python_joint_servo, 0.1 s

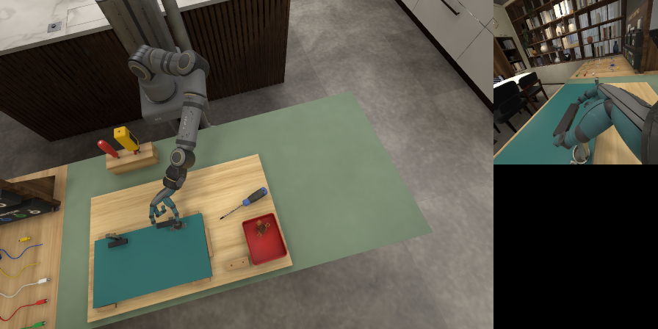R joints -54 71 -67 90 -9 14 153, 668 -34 985, 85 -3 -53, -2 -100 2, 43, tips 13 0 105, 13 74 106, 5 37 53. Torso joints 583. Base. Camera 919 245 1774, -43 4 -90, 25 96 -8
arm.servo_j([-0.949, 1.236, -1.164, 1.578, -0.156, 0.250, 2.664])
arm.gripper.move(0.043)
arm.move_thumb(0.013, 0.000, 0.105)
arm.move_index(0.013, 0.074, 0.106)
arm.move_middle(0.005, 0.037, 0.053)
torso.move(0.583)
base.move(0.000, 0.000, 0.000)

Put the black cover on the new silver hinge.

arm.servo_j([-0.963, 1.304, -1.157, 1.555, -0.124, 0.260, 2.701])
arm.gripper.move(0.028)
arm.move_thumb(0.013, 0.017, 0.105)
arm.move_index(0.013, 0.057, 0.104)
arm.move_middle(0.005, 0.038, 0.053)
